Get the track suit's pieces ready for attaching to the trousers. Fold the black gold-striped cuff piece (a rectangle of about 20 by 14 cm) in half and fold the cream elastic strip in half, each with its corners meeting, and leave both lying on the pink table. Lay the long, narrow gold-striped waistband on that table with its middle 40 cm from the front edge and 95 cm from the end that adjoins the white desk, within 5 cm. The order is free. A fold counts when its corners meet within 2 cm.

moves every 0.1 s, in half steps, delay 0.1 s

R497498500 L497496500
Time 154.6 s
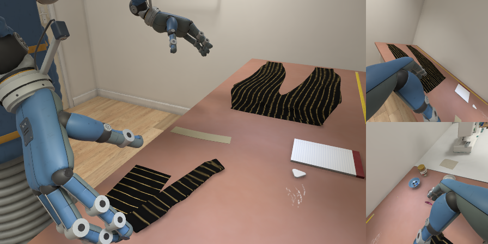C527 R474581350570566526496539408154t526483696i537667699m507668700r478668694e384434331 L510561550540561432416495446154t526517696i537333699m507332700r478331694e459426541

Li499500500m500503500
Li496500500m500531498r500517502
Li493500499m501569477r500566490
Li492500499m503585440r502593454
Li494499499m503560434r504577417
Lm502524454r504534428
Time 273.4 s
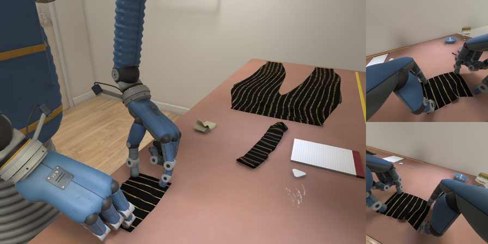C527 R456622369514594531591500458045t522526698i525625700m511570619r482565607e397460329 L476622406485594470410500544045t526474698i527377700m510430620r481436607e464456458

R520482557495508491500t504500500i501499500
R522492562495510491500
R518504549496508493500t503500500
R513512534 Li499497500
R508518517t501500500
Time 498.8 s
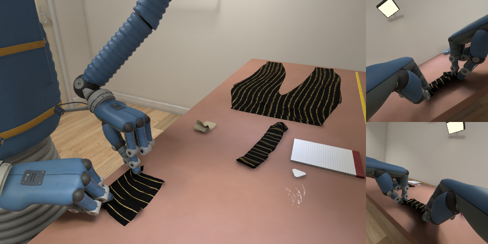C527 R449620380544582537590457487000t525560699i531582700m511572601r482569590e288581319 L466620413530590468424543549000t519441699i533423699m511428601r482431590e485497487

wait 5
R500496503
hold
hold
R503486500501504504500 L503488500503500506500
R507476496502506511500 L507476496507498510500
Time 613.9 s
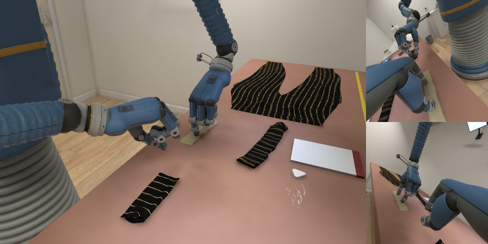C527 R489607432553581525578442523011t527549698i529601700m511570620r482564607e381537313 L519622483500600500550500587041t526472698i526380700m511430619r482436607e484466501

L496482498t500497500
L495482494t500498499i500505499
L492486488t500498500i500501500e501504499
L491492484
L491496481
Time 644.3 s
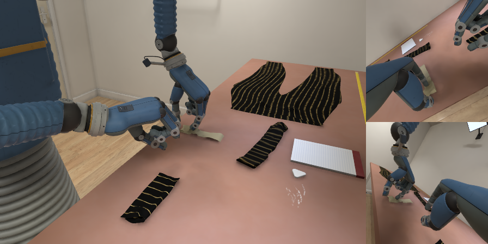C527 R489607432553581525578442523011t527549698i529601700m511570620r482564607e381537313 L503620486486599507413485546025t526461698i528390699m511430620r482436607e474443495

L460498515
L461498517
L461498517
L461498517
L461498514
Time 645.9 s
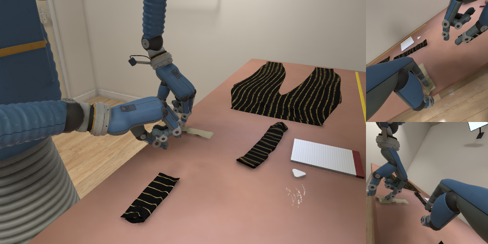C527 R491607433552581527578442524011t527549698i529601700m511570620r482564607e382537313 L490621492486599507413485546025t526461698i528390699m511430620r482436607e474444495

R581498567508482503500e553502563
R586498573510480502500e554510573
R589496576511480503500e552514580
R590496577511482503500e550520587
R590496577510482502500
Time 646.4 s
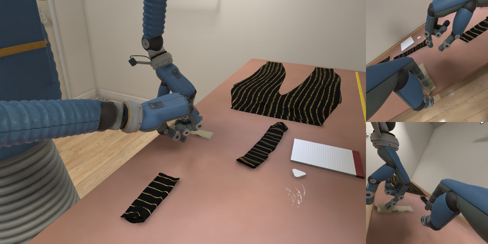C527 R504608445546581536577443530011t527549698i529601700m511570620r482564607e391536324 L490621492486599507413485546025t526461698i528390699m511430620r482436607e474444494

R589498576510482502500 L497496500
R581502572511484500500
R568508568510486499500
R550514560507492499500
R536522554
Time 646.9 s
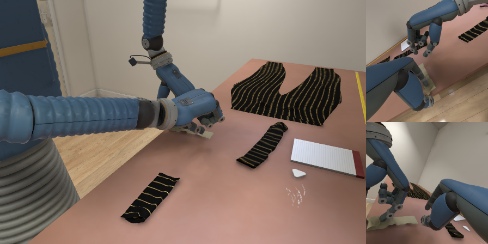C527 R522609461537580547574444537011t527549698i529601700m511570620r482564607e400539341 L490621492486599507413485546025t526461698i528390699m511430620r482436607e474443494

R524528549
R515530546
R511532541
R509528536
R505520526
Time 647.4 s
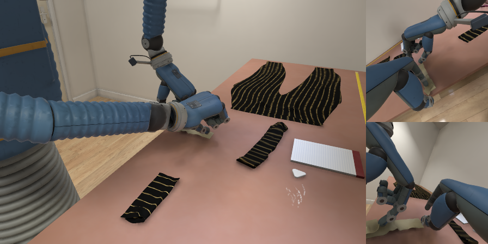C527 R527615470537579548573443538011t527549698i529601700m511570620r482564607e402546355 L490621492486599507413485546025t526461698i528390699m511430620r482436607e474443494

hold
hold
hold
hold
R497500500
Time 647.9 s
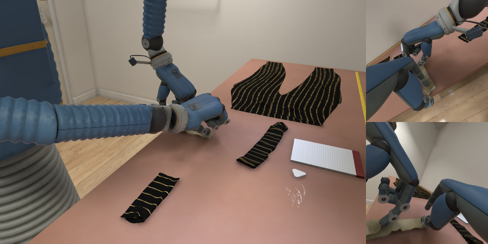C527 R528617473538579548573443537011t527549698i529601700m511570620r482564607e401550360 L490621492486599507413485546025t526461698i528390699m511430620r482436607e474443494

R497506500
R497510500
R497510500
R496506498
hold
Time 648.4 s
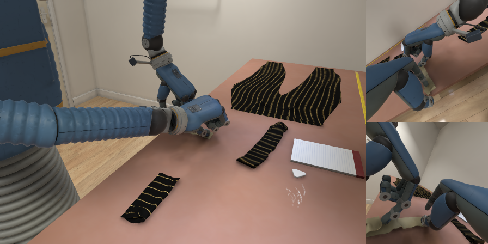C527 R528619473538579548573443537010t527549698i529601700m511570620r482564607e400552361 L490621492486599507413485546025t526461698i528390699m511430620r482436607e474443494

hold
Rt499499500
Rt499498500
hold
R499496499t499497501
R506498495 L497494500
R515500489t498496501 L496490498
R522502485 L497488497
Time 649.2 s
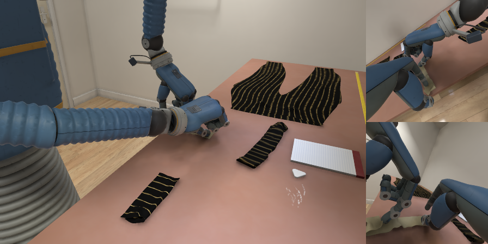C527 R528620473538579548573443537009t527551698i529601700m511570620r482564607e400553361 L490621492486599507413485546025t526461698i528390699m511430620r482436607e474443494

R525502483 L497486497
R525502483t498495501 L497486497
R526502481t497494501 L496486498
R526502481t497493501 L494488497
R526502481 L493492495
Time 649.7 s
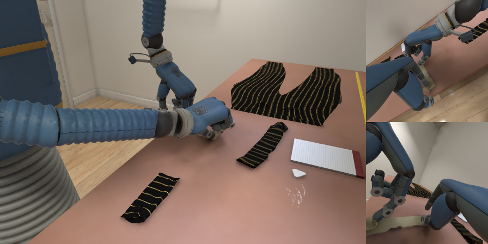C527 R532620471537579549573443537008t528551697i529601700m511570620r482564607e401553364 L490619492486599507413485546025t526461698i528390699m511430620r482436607e473442494

R526502481 L494498497
R528502483t496492502 L496502496
R528502483t496491502 L497506497
R529502481 L499508499
R526502481t496490502 L499508499
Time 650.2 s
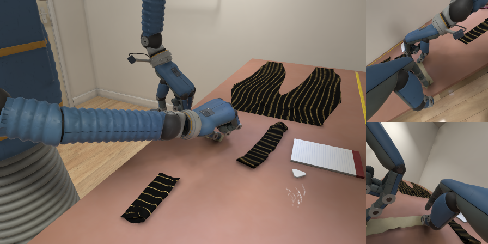C527 R537620468537579549573443537008t528551697i529601700m511570620r482564607e402553369 L490619491486599507413485546025t526461698i528390699m511430620r482436607e473442494

R523502481t495490502 L499506499
R516502485t495489502
hold
hold
Rt495489501
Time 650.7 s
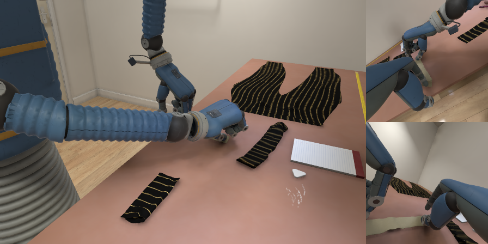C527 R542620465537579549573443537009t527551698i529601700m511570620r482564607e403552374 L490621491486599507413485546025t526461698i528390699m511430620r482436607e474443494

Rt494488501 L497498500
hold
Rt494488502
hold
L499494501
R497502494t494488502 L505492506
L510492510
L514496515
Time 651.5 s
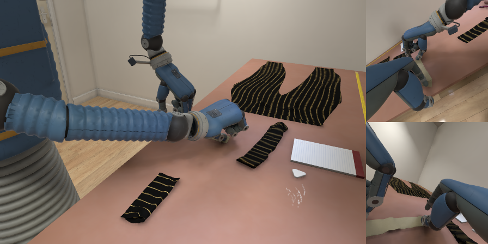C527 R543620465537579549573443537010t527549698i529601700m511570620r482564607e403552374 L490621491486599507413485546025t526461698i528390699m511430620r482436607e474443494

Rt494488502 L512500513
L508506509
L504506504
hold
hold
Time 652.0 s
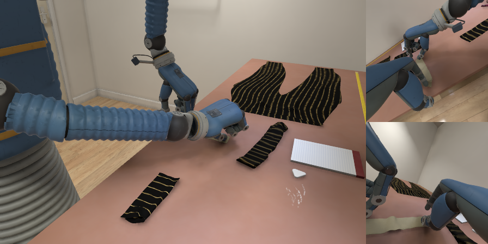C527 R543619465537579549573443537011t526549698i529601700m511570620r482564607e403552374 L493621493486599507413484546025t526461698i528390699m511430620r482436607e475443497

Li499499501
hold
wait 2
L491500505i499497501
L486498508
L478498512
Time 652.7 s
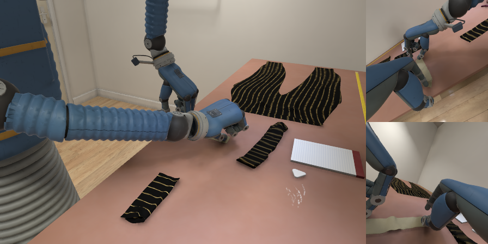C527 R543619465537579549573443537011t526549698i529601700m511570620r482564607e403552374 L493621493487599507413485546024t526461698i528391700m511430620r482436607e475444497

L475498515501500501500i499498500
L474500513
L475498512i499500499
L480498508
Li499501499
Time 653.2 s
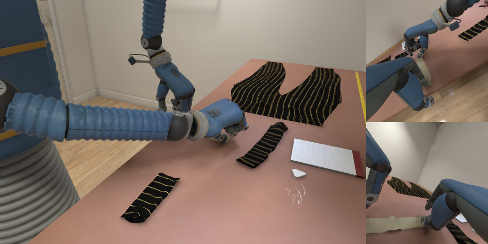C527 R543619465537579549573443537011t526549698i529601700m511570620r482564607e403552374 L489621496487599507413485546026t526461698i527389700m511430620r482436607e475444498

Rt495489502
hold
Li500501500
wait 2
R497500494
R497496494t496488502
R497492494
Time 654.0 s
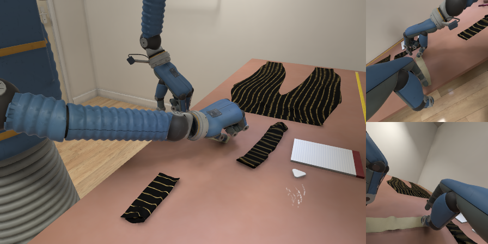C527 R543619465537579549573443537011t526549698i529601700m511570620r482564607e403552374 L488621496486599507413484546025t526461698i527390700m511430620r482436607e475444498

R495488494
R495478494t496490501
R492468491
R486458488t498493500
R475452479499502499500t500499500 L497494500
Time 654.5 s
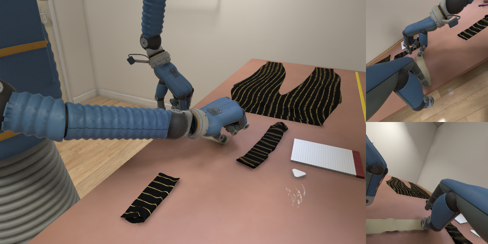C527 R543617464538579548573443537020t523539700i529601700m511570620r482564607e403551371 L488621496486599507413484546025t526461698i527390700m511430620r482436607e475444498

R455456463497504497500t503508499 L496484501
R430466445494506497500t504510499 L497472500
R409476429494508497500 L499462499
R394480418493508498500 L502456496
R389484412493508498500 L513460488499500496500e484472501
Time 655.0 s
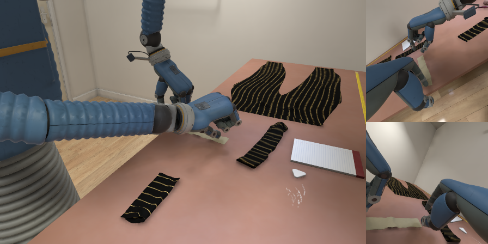C527 R535611457542579544574442535012t526547698i529601700m511570620r482564607e402544351 L488618496486599507413485546025t526461698i527390700m511430620r482436607e474441499

R387486411492508500500e456454379 L531468477496500493500e489482497
R387490411492508500500 L549480465493500490500
R389490412492508500500 L565488456493500487500
R392490412492508500500 L573494452492500486500
R397488418492508500500 L577496448492500483500
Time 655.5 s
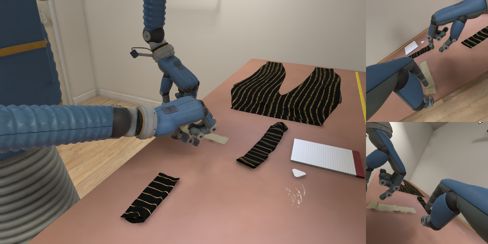C527 R513608438548580536575441531011t526548698i529601700m511570620r482564607e392536326 L496613491491599504412490547025t526461698i527390700m511430620r482436607e471437498

R413490430492506500500e455470430 L576498446492500483500
R431492446493504501500e467474449 L574500448492500483500
R457494466e481482471 L570506452
R477498484497500503500e495488488 L562514458
R490498495e501494499 L555518465
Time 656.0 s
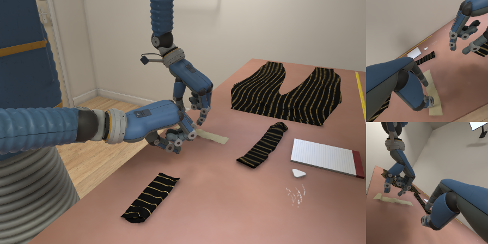C527 R499607426551581530575441530011t526548698i529601700m511570620r482564607e383532312 L511614481499600500412499547025t526461698i527390700m511430620r482436607e473440495

L546520471499500499500
L529514478
hold
hold
hold
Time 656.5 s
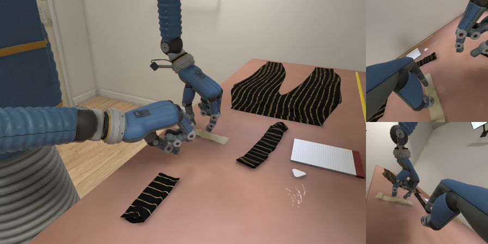C527 R499607426550581530576442530011t526548698i529601700m511570620r482564607e382531311 L518618477499600500412500547025t526461698i527390700m511430620r482436607e475444493

hold
hold
L497506500500504500500
L497516500500508500500
L499522499500510500500
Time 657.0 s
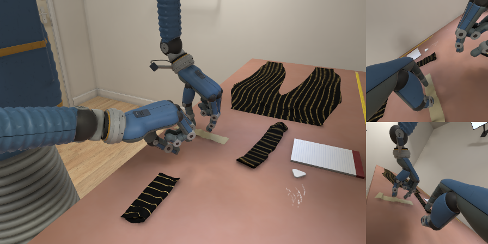C527 R499607426550581530576442530011t526548698i529601700m511570620r482564607e382531311 L518618477500600499412500548025t526461698i527390700m511430620r482436607e475445493

L499524499500510500500
L497522497
L496520498
L496514498
hold
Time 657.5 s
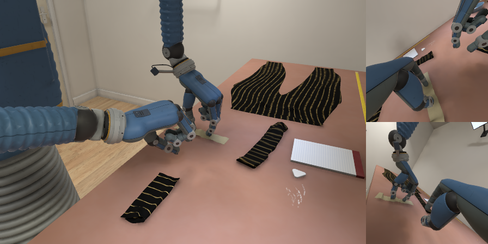C527 R499607426550581530576442530011t526548698i529601700m511570620r482564607e383531311 L518622477500600499415500552025t526461698i527391700m511430620r482436607e477449495

L497508500t501499500
hold
hold
Lt501495500i500502501
Lt500494500i500503501
Lt500499499i500504500
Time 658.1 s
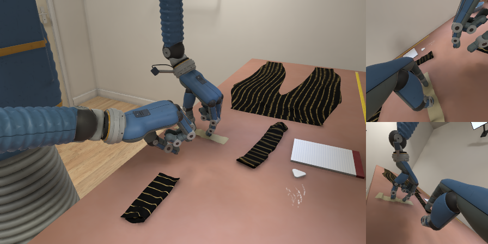C527 R499607426550581530576442530011t526548698i529601700m511570620r482564607e383531311 L518622476499600499415500552023t526460698i528392700m511430620r482436607e477449495

Lt500501500i501506500
Li501506500
Li501506500
Li501507500
Li501508500
Li501509499
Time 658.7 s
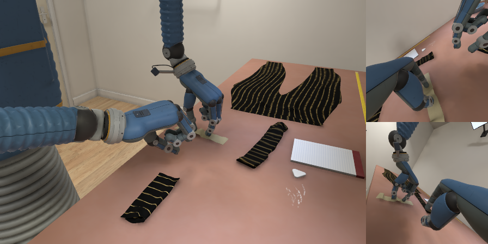C527 R499607426550581530576442530011t526548698i529601700m511570620r482564607e383531311 L519622476500600499415501552021t526460698i528397701m511430620r482436607e477450495

Li501510499
Li501510499
Li501508500
Li501509499
Li501510499
